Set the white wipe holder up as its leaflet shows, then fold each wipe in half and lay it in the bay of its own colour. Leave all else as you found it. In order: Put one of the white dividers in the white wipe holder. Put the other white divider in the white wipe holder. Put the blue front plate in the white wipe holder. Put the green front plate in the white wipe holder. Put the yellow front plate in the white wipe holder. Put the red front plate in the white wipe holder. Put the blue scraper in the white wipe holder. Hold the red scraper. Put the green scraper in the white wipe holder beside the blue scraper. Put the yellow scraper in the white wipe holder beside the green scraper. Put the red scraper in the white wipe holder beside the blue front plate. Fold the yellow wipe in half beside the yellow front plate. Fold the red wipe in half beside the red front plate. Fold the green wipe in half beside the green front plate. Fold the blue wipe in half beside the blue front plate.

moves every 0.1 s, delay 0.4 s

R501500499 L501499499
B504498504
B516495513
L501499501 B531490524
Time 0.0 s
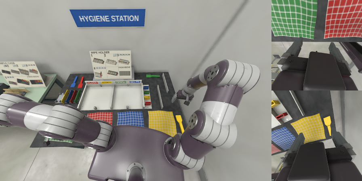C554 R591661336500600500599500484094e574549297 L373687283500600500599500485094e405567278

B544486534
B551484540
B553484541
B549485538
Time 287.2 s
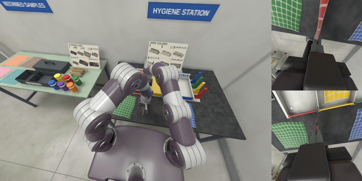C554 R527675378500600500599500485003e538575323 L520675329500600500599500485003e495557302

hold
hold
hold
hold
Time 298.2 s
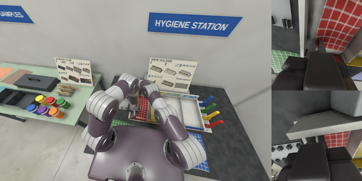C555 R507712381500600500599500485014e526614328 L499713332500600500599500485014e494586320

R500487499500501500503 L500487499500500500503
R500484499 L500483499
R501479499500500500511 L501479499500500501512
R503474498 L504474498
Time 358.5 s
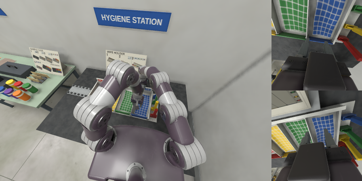C554 R518680386500600501597500477050e534589327 L506680338500600500597500477050e489560310

B487508500
B477514500
B468519500
B459524500
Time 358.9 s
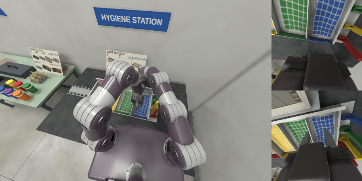C555 R518680386500600500597500477050e534589327 L506680338500600500597500477050e489560310

B453528500
B447532500
B443534500
B441535500
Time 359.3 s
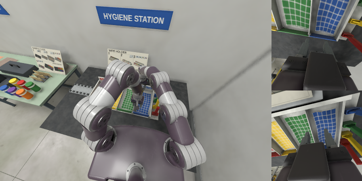C555 R517680385500600500597500477050e532588325 L506680337500600500597500477050e488560308

B441536500
B442535500
B445533500
B449531500
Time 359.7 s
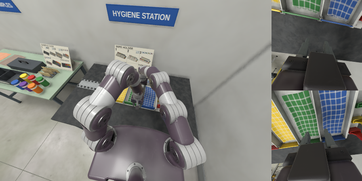C555 R518680385500600500597500477050e533589326 L506680338500600500597500477050e489560310

B455527500
B462523500
B470518500
B479512500
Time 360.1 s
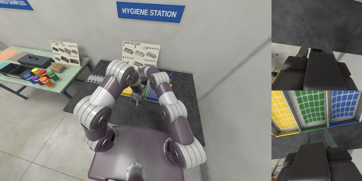C554 R518680386500600500597500477050e534589327 L506680338501600500597499477050e490560311

B489506500
hold
hold
hold
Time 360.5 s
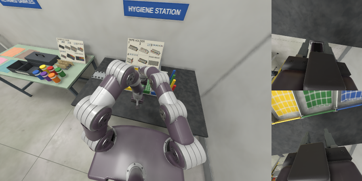C554 R518680386500600501597500477050e533589327 L507680339501600500597499477050e489560310

hold
hold
R504498494500500500503 L496499499
R511499491500500500506 L492499502500500500505
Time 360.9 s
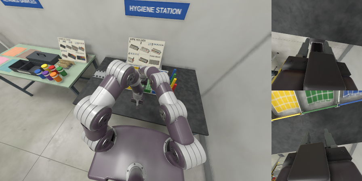C554 R518680386500600500597500477050e534589327 L506680338500600500597500477050e489560311

R520499485500499500500 L485499504500499500500
R527499479500499500505 L478499506500499500505
R531498474500499500500 L472499507
R534498472500499500504 L467499507500499501505
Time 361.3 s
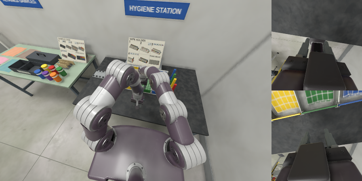C554 R519680385500600500597500477053e534588327 L506680338500600500597500477050e489560311

R535498471 L465500508
R535499471499499500505 L466500509501499500505
R535499472 L466499509501499500500
R535499472499499499505 L465499509500499501504
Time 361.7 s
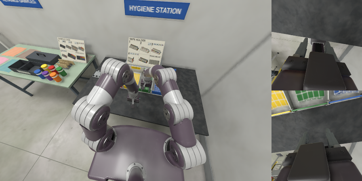C555 R529680378500600501597500478061e539579324 L497680341501600500598499478060e484559312

R534498472499499499500 L465499508500499501500
R534498472499498500504 L466499509501498501505
R535499473 L466499509
R535500472500499499505 L466499509500499501505
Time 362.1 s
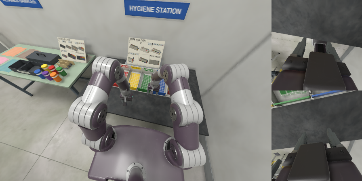C554 R541680368499600501598501479070e548570320 L484680344501600500598499479070e475559315

R535499472500499499500 L465499509500499501500
R535498472499499499505 L465500509500499501505
R535499472499499500500 L465499509
R535499473500499500504 L466499509500499501504
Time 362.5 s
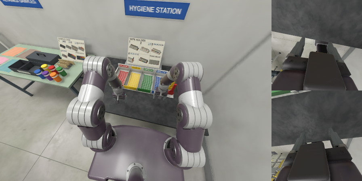C554 R558680355499600501598501481079e557564316 L468680349501600500598499481079e466559317

R533499474 L469499508
R530499476499499499500 L474499507501499501500
R523499482 L481499505501499501500
R515499488 L488499503
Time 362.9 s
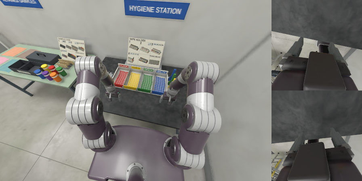C554 R570680345500600500598500483089e566561311 L455680352501600500598499482089e457561319

R508500494 L494500501
hold
hold
hold
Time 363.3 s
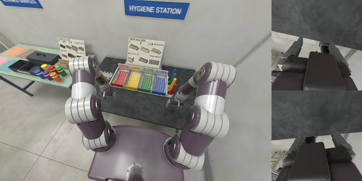C554 R583680335500600501599500484093e574559307 L443680355501600500599499484093e450562320

hold
hold
R500499499
hold
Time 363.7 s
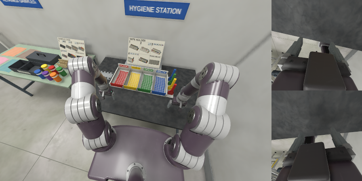C554 R586680333500600500599500484093e576559306 L441680356500600501599500484093e450562321

hold
hold
hold
hold
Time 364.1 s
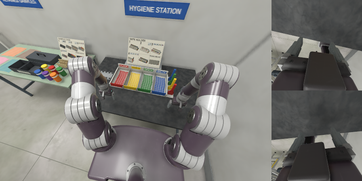C554 R586680333500600500599500484093e576559306 L441680356500600501599500484093e450562321

hold
hold
hold
hold
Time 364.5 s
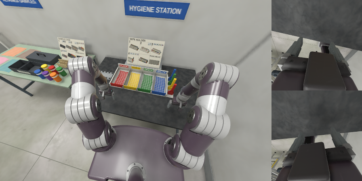C554 R586680333500600500599500484093e576559306 L441680356500600501599500484093e450562321

done
